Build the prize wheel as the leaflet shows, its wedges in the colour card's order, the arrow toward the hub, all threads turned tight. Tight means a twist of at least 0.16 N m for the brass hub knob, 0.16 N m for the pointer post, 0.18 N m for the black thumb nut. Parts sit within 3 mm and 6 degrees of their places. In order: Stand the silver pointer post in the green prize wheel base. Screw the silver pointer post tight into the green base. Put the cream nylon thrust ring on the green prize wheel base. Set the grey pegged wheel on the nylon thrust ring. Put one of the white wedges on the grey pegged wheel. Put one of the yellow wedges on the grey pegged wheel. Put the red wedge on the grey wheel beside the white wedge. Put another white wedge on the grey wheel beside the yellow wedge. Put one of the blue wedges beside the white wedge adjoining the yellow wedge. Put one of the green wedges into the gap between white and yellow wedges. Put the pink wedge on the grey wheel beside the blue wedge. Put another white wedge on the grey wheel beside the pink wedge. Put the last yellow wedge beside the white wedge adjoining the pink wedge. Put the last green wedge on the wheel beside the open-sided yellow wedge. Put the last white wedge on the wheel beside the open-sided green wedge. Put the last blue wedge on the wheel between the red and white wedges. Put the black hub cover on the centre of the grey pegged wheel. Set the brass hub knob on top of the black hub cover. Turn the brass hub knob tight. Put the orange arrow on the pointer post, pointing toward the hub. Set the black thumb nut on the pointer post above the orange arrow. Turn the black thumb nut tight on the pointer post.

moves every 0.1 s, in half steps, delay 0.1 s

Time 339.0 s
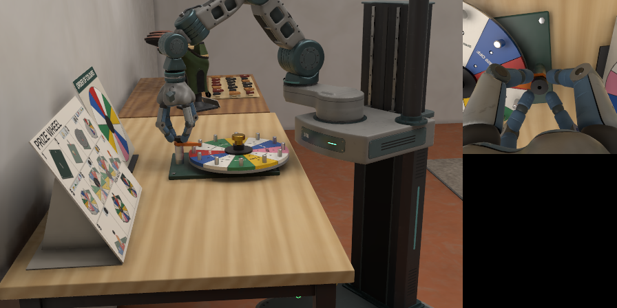C517 R457611658500600500426500567035t500473658i527500657m500527657r474500658e514509682

R500500500500384500500
R500500500500384500500
R499500499500384500500
R500500500501384501500e504508502
R501500499501384501500
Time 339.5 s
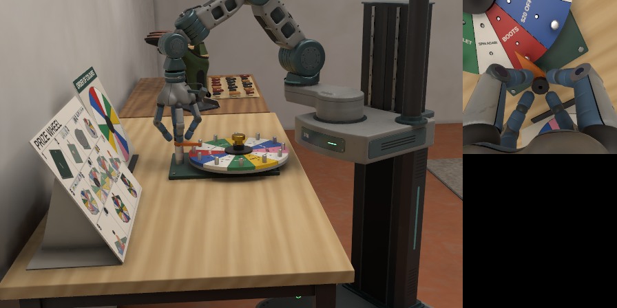C517 R457611658500600500405500468034t500474658i527500657m500527657r474500658e514510682

R501500499500384500500
R499500499500384500500
R500500500500384500500
R501500501500384500500
R500500500500384500500e503506503
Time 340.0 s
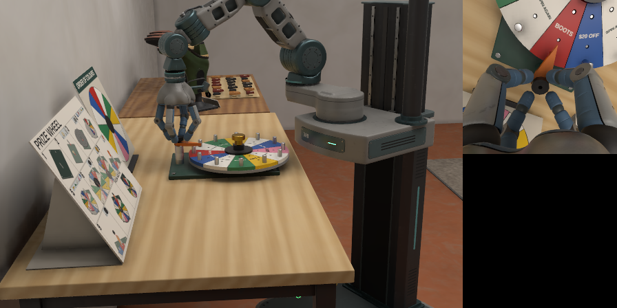C517 R457611658500600500483500402034t500474658i527500657m500527657r474500658e515511683

R500500500501384501500
R501500501501384501500
R500500500500384500500
R499500499501384499500
R500500500500388500500
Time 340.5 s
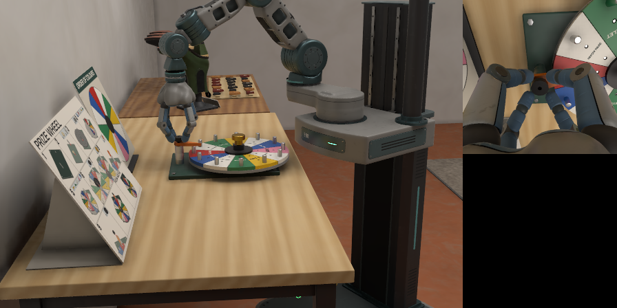C517 R457611658500600500578500437034t500474658i527500657m500527657r474500658e515511683

R501500499500400500500e506504503
R500500500500420500500
R500500500500454500500
hold
hold
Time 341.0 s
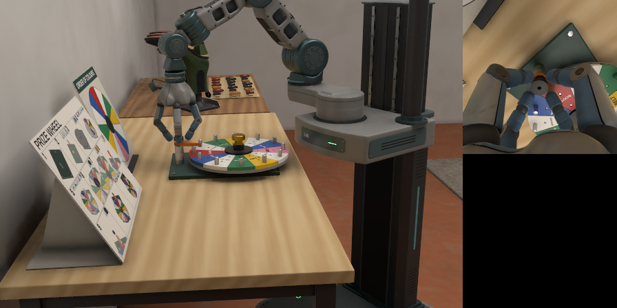C517 R457612658501600500599499511034t500474658i527500657m500527657r474500658e515512683

Rt500502500m500499500r502500500
R500500500500504500500t500506500i496500500m500495500r505500500
R500500500500506500500r506500500
R500500500500512500500t500506499m500495500r506500499
R500500500500520500500t500501499i496500500m500495500r503500499
